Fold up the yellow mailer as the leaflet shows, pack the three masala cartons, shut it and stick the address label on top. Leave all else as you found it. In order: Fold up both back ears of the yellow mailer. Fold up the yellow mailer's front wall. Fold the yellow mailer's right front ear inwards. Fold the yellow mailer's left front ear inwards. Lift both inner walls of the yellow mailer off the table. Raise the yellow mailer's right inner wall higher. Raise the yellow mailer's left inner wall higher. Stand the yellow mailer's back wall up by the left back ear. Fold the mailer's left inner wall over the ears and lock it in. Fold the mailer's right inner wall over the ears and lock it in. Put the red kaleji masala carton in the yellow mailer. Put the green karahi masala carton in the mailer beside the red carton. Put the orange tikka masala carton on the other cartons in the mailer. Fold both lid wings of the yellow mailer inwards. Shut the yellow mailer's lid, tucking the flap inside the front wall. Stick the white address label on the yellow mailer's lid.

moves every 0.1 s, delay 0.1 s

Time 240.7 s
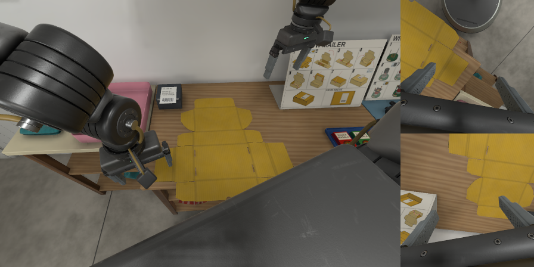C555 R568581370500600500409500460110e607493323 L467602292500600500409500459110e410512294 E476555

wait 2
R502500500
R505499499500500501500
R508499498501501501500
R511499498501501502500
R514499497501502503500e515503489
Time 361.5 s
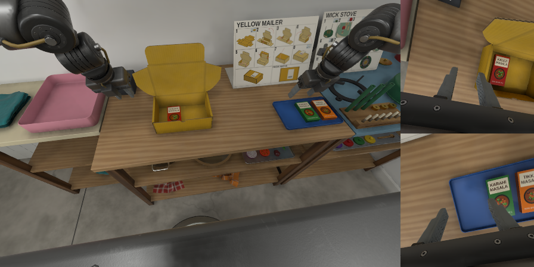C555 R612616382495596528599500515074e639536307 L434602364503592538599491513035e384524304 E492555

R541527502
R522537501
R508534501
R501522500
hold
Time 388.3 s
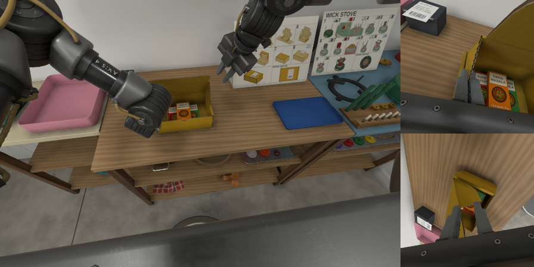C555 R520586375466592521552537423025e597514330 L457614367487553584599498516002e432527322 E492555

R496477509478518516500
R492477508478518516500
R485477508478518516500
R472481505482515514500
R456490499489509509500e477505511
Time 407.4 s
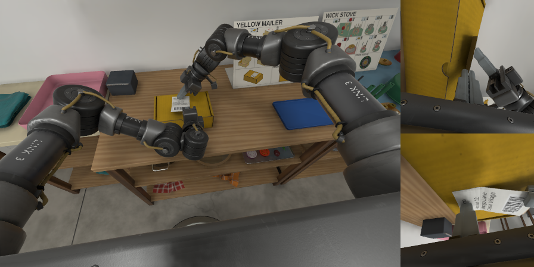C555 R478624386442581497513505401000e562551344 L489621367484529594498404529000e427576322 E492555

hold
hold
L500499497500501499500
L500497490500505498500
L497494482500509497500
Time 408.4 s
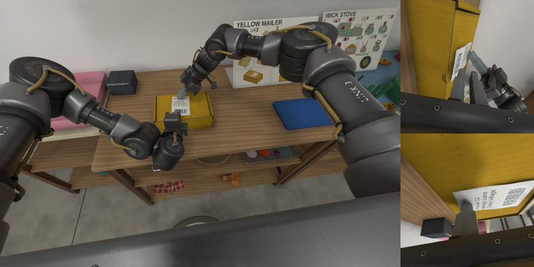C555 R478623386442581497513506401000e562551345 L473615358505528596498404528010e412555323 E492555

L447493498499504499500e475452491
L450493499499503499500e492450494
L452494499499503499500e510455497
L453495499499503499500e516470499
L454494500499502499500e504489499
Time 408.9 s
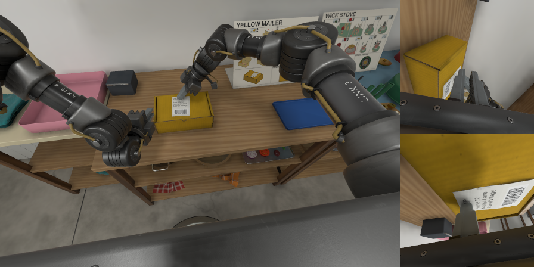C555 R478624386442581497513506401000e562551345 L450612356512528595498404529010e412533321 E492555

L460495501500502499500e489507499
L468496502e481513497
L479498502500500500500e482513496
L490499502
hold
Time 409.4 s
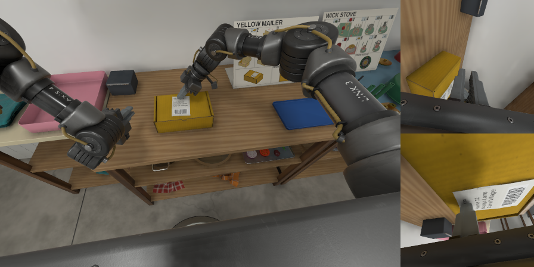C555 R478623386442582497513505401000e562551345 L437610356515529595498404529010e408536320 E492555

hold
L499501501
R500504500
R500497500
R500490497
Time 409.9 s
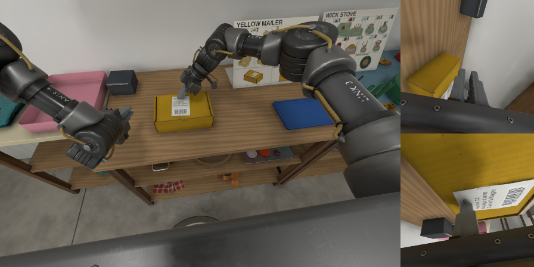C555 R478623386443582497513505401000e562551344 L437610356514528595498404529010e407536319 E492555

R502487484e515489499
R504490470e526491500
R505499473
R503508485
R500515495
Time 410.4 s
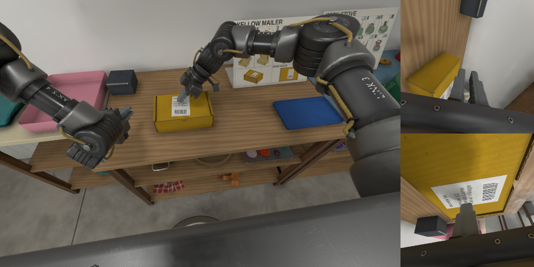C555 R479620377443582497513506401000e570548344 L437610356514528595498404529010e406536320 E492555

R499516499
R500510500
R501504499
R501497499
R501490497
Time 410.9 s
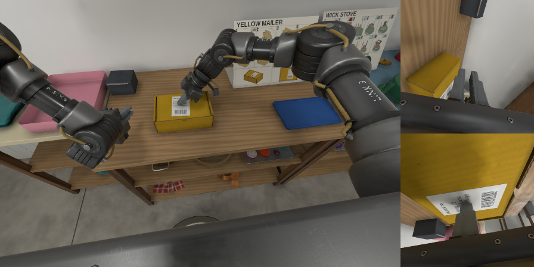C555 R480623376442582497513505401000e570550344 L437610356514528595498404529010e407536319 E492555

R502486484
R504490471
R504500474
R502508486
R500514495
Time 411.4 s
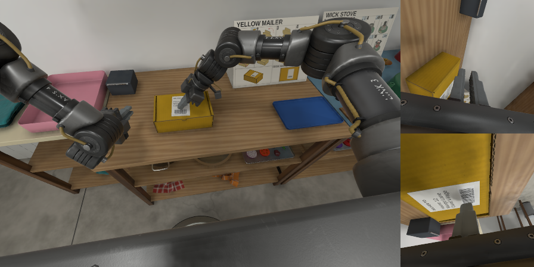C555 R481621367443582497513506401000e576550344 L437610356514528595498404529010e407536320 E492555

R500515499e499505501
R500510499e499504501
Re499501501
R501506499
hold
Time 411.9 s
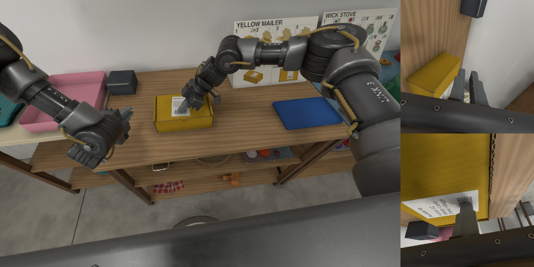C555 R481624367442581497513506401000e576551344 L437611356514528595498404529010e407536320 E492555

hold
hold
R501497499499500499540 L500500501500500500530
R502487499
R510473501
R522466502
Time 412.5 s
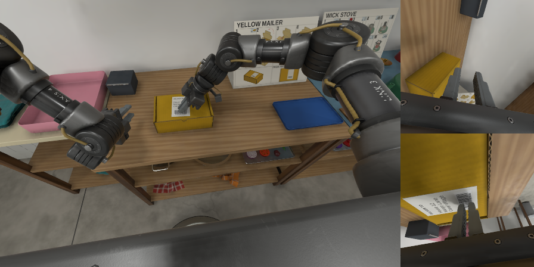C555 R482619366443582496513505401021e578548343 L437611355514528595498404529039e407536319 E492555

R538469502
R552476504
R559480504e548486485
R559481505e547484482
R557481504
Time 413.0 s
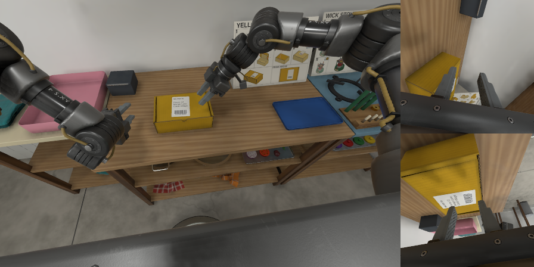C555 R507607368442582497513505401040e599540337 L437611356514528595498404529040e407536319 E492555

R554482503
R542485503
R528491502
R514496501
hold
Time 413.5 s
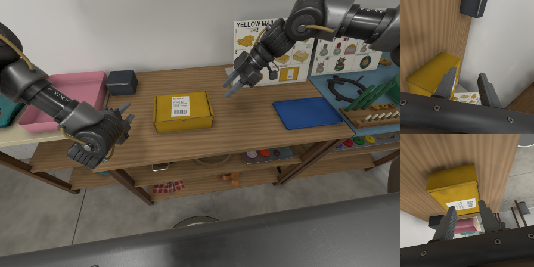C555 R526600370442582496513505401040e613536330 L437610356514528595498404529040e407536319 E492555

hold
hold
hold
hold
hold
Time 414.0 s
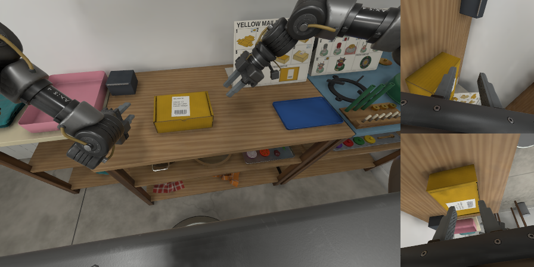C555 R526600370443582496513505401040e613536330 L437610356514528595498404529040e407536319 E492555

hold
hold
hold
hold
hold
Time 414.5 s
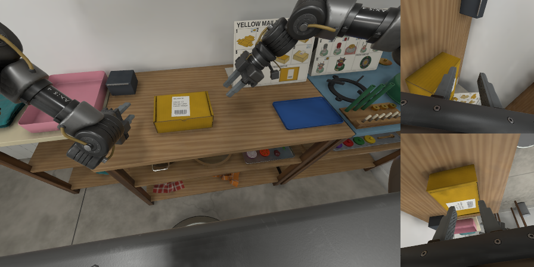C555 R526600370443582496513505401040e613536330 L437610356514528595498404529040e407536319 E492555

done
